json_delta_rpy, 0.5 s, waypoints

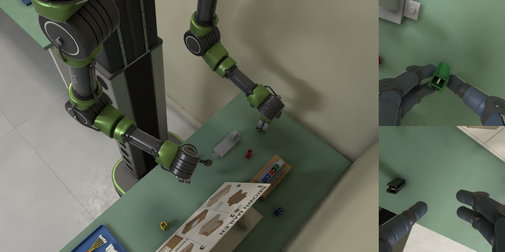R 280 -101 900, 0 0 -100, 58 -81 0, 35, tips 0 -27 145, 12 26 147, -12 26 147. L 355 285 844, 0 -5 -100, -20 98 -5, 10, tips 0 13 145, 12 -15 149, -12 -13 147. Base. Camera 597 -458 2019, -34 39 -86, 72 69 2

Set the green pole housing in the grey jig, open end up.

{"right": {"position": {"x": -0.9, "y": -0.4, "z": 0.2}, "thumb": {"thumb_x": 0.0, "thumb_y": -0.1, "thumb_z": 0.0}, "index": {"index_x": 0.0, "index_y": 0.1, "index_z": -0.1}, "middle": {"middle_x": 0.0, "middle_y": 0.1, "middle_z": -0.1}}, "left": {"position": {"x": -42.6, "y": -78.7, "z": 48.9}, "rotation": {"roll": 0.7, "pitch": 0.5, "yaw": -47.3}, "grip": 0.00, "thumb": {"thumb_x": 0.0, "thumb_y": -5.6, "thumb_z": -2.0}, "index": {"index_x": 0.0, "index_y": 7.5, "index_z": -1.5}, "middle": {"middle_x": 0.0, "middle_y": 0.0, "middle_z": 0.1}}, "base": {"forward": 0.1, "left": 0.1, "turn_left": 0.0}}
